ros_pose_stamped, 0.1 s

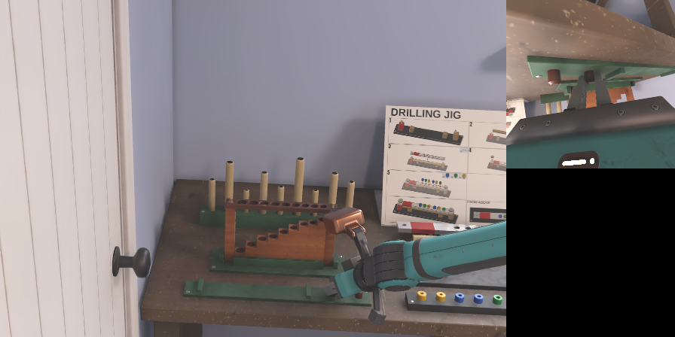R 577 -237 26, 57 -48 -67, 64 77 0, 15. Camera 376 1211 1008, 23 -87 -44, -96 -28 3
pose: {position: {x: 0.5766, y: -0.2368, z: 0.0264}, orientation: {x: 0.310, y: 0.858, z: -0.140, w: 0.384}}
gripper: {position: 0.0152}

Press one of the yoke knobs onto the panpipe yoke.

pose: {position: {x: 0.5766, y: -0.2369, z: 0.0264}, orientation: {x: 0.310, y: 0.858, z: -0.140, w: 0.385}}
gripper: {position: 0.0000}
